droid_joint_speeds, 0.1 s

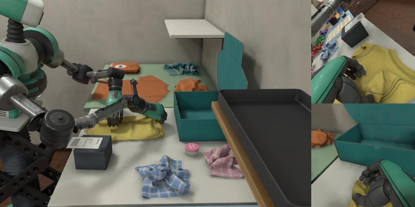R joints 68 30 -72 89 48 -38 72, 602 55 838, -2 64 -76, 100 6 3, 31, tips 15 24 124, 21 70 125, 4 69 125, -13 69 121, -27 72 109. L joints 45 39 -46 114 78 -73 -37, 410 29 826, 0 -7 -100, 0 100 -7, 51, tips 15 -14 124, 21 -80 125, 4 -79 125, -13 -80 121, -28 -82 109. Torso joints 206. Base. Camera 582 -1148 1418, 2 92 -40, 100 -2 0

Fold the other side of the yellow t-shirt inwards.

[0.05, 0.08, 0.00, 0.07, 0.04, -0.09, -0.04, 0.68, 0.000, 0.000, 0.000, 0.000, 0.000, 0.000, 0.000, 0.000, 0.000, 0.000, 0.000, 0.000, 0.000, 0.000, 0.000, 0.04, -0.10, -0.06, -0.04, -0.07, 0.00, 0.06, 0.47, 0.000, 0.000, 0.000, 0.000, 0.000, 0.000, 0.000, 0.000, 0.000, 0.000, 0.000, 0.000, 0.000, 0.000, 0.000, 0.000, 0.000, 0.000, 0.00]
